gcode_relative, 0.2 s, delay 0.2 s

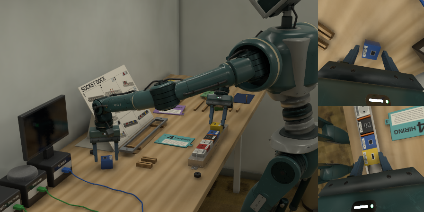R 320 -16 70, -15 50 -85, 96 27 -1, 43. L 515 473 40, 0 0 -100, 71 71 0, 66. Base. Camera -583 1541 757, 58 -75 -32, -79 -61 -2

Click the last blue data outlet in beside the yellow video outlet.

T1 G91 G1 X0.1 Y0.0 Z-4.3 A0.0 B0.0 C0.0 S33.4
T2 G91 G1 X0.0 Y0.0 Z0.0 A0.0 B0.0 C0.0 S26.1
